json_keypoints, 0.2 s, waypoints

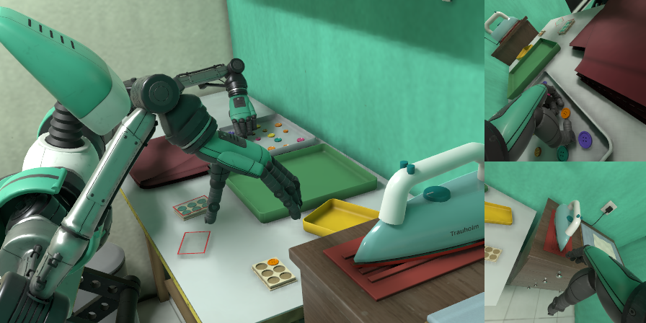R 451 -389 1081, 0 -1 -100, 100 0 0, 96, tips 15 -12 123, 21 106 124, 4 106 125, -13 107 122, -28 104 102. L 480 555 799, 0 0 -100, -4 100 0, 17, tips 17 -24 106, 17 -69 107, 6 -44 74, -10 -41 66, -21 -39 59. Base. Camera 421 -1155 1505, 3 91 -41, 99 -9 -11
{"right": {"points": [450.4, -388.2, 1201.1, 392.8, -389.0, 1080.9, 508.8, -389.0, 1081.3], "thumb": [15.0, -12.0, 123.1], "index": [21.1, 105.6, 124.2], "middle": [4.0, 106.3, 125.3], "ring": [-12.5, 106.7, 121.6], "little": [-28.1, 104.4, 102.2]}, "left": {"points": [480.6, 555.2, 919.1, 479.3, 573.9, 799.1, 480.7, 536.8, 799.1], "thumb": [16.8, -24.3, 106.2], "index": [17.1, -69.3, 106.8], "middle": [6.2, -43.7, 74.0], "ring": [-9.7, -40.5, 65.8], "little": [-21.4, -39.3, 59.3]}, "base": [0.0, 0.0, 0.000]}

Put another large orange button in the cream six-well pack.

{"right": {"points": [450.9, -388.5, 1200.8, 392.9, -388.5, 1080.8, 508.9, -388.6, 1080.8]}, "left": {"points": [480.3, 555.1, 918.1, 479.1, 570.7, 798.2, 480.3, 540.2, 798.1], "thumb": [17.8, -29.3, 106.1], "index": [18.1, -65.1, 107.8], "middle": [6.2, -43.7, 74.1], "ring": [-9.8, -40.1, 66.3], "little": [-21.8, -40.0, 58.9]}, "base": [0.0, -0.4, 0.000]}
